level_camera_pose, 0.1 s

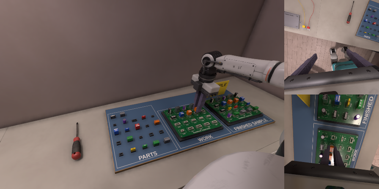R 280 456 539, 0 100 1, 31 1 -95, 15. L -284 127 30, 0 100 0, 74 0 67, 128. Base. Head -42 34. Camera 524, 0 57 82, 100 0 0
R570614385500600501531501405015 L429532258500600500574500567128 B500500500 E500500

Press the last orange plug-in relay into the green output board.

R570616385500600501531501405000
